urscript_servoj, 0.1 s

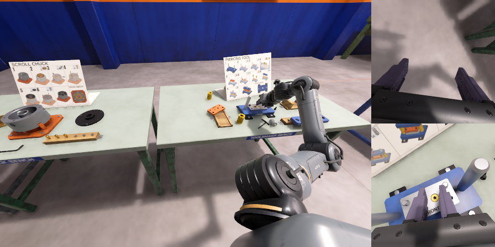R joints 115 147 -65 89 -83 -33 -85, -85 -861 948, 10 -66 -74, -99 -15 0, 26. L joints 40 29 -53 91 -72 -40 -77, 503 96 635, 23 -25 -94, -36 -92 16, 94. Torso joints 258. Base. Head -73 43. Camera 184 -79 1397, 21 -70 -68, -96 -29 0
servoj([2.0034, 2.5583, -1.1397, 1.5620, -1.4542, -0.5779, -1.4772]) # right
rq_move(185) # right
servoj([0.6943, 0.5033, -0.9172, 1.5819, -1.2529, -0.6988, -1.3455]) # left
rq_move(0) # left
set_torso([0.258])
set_base([0.000, 0.000, 0.0000])
set_head([-1.2782, 0.7516])

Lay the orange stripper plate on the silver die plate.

servoj([1.8240, 2.5372, -1.1102, 1.5491, -1.4600, -0.4589, -1.3453]) # right
servoj([0.6940, 0.5021, -0.9174, 1.5811, -1.2521, -0.6995, -1.3460]) # left
set_head([-1.2756, 0.7525])
